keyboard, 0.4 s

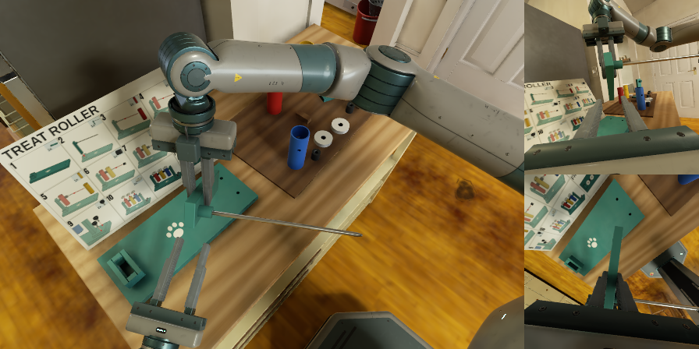R -118 522 285, -7 96 -26, 99 3 -15, 19. L -138 595 209, 22 -13 97, 98 1 -22, 44. Base. Camera 1623, 0 84 54, 100 0 0

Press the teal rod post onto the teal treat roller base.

R> a5 r2 s14 k1 e2 l1 x19
